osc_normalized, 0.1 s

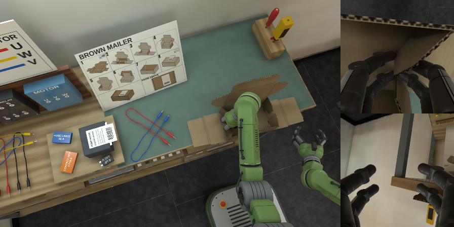R 368 -259 -29, 73 -52 -45, 50 85 -17, 64, tips 18 -40 147, 18 40 146, -18 40 146, -18 -40 146. L 506 82 17, 1 1 -100, 0 100 1, 0, tips 17 7 146, 18 -8 146, -18 -7 146, -18 8 146. Base. Camera 303 429 1092, 29 -9 -95, -30 -95 0

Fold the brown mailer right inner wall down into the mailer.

[0.000, 0.000, 0.000, 0.000, 0.000, 0.000, -0.02, 0.000, 0.000, 0.000, 0.000, 0.000, 0.000, 0.000, 0.000, 0.000, 0.000, 0.000, 0.000, 0.000, 0.000, 0.000, 0.000, 0.000, 0.000, 1.00, 0.000, 0.000, 0.000, 0.000, 0.000, 0.000, 0.000, 0.000, 0.000, 0.000, 0.000, 0.000, 0.000, 0.000, 0.000]
